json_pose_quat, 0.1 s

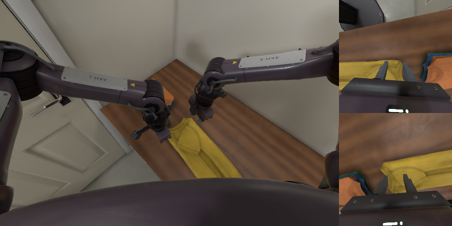R 464 -157 107, 2 8 -100, -92 -40 -5, 43. L 395 6 108, 9 -5 -99, 91 40 7, 41. Base. Camera 125 -7 720, 52 -4 -85, -8 -100 0
{"right": {"position": [0.464, -0.157, 0.107], "rotation": [0.039, -0.836, 0.547, 0.010], "gripper": 0.043}, "left": {"position": [0.395, 0.006, 0.108], "rotation": [0.053, 0.546, 0.836, 0.005], "gripper": 0.041}, "base": [0.000, 0.000, 0.000]}

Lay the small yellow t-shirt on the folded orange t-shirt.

{"right": {"position": [0.479, -0.152, 0.093], "rotation": [0.036, -0.855, 0.516, 0.026]}, "left": {"position": [0.410, -0.014, 0.093], "rotation": [0.051, 0.516, 0.855, -0.009]}}
